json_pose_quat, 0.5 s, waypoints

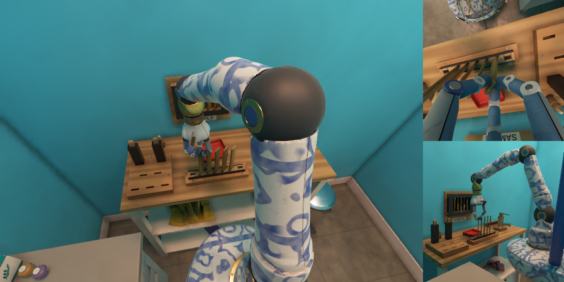R 454 100 164, -6 -5 -100, 71 70 -8, 4, tips 0 -13 147, 7 6 145, -6 5 145. Base. Camera 18 137 708, 66 -12 -74, -18 -98 0
{"arm": {"position": [0.454, 0.100, 0.164], "rotation": [0.020, -0.384, -0.922, 0.035], "gripper": 0.004, "thumb": [0.000, -0.013, 0.147], "index": [0.007, 0.006, 0.145], "middle": [-0.006, 0.005, 0.145]}, "base": [0.000, 0.000, 0.000]}

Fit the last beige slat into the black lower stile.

{"arm": {"position": [0.455, 0.100, 0.163], "gripper": 0.019, "thumb": [0.000, -0.020, 0.146], "index": [0.014, 0.009, 0.145], "middle": [-0.015, 0.009, 0.146]}}
